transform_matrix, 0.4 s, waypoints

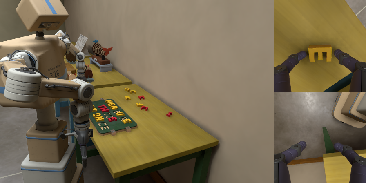R 320 -385 102, 0 0 -100, -33 94 0, 59, tips 0 -38 146, 0 37 146. L 52 586 5, -1 0 -100, -97 25 1, 59, tips 0 38 146, 0 -37 147. Base. Camera 533 -1136 701, -1 93 -36, 100 3 5
right matrix: -0.944 -0.330 0.000 0.320 -0.330 0.944 0.000 -0.385 0.000 0.000 -1.000 0.102; gripper: 0.059; thumb: 0.000 -0.038 0.146; index: 0.000 0.037 0.146
left matrix: -0.248 -0.969 -0.007 0.052 -0.969 0.247 0.002 0.586 -0.001 0.007 -1.000 0.005; gripper: 0.059; thumb: 0.000 0.038 0.146; index: 0.000 -0.037 0.147
base: 0.000 0.000 0.000

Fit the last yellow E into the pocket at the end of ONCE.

right index: 0.000 0.038 0.146
left matrix: -0.247 -0.969 0.001 0.052 -0.969 0.247 0.005 0.587 -0.005 0.001 -1.000 0.003; gripper: 0.044; thumb: 0.000 0.029 0.146; index: 0.000 -0.029 0.147
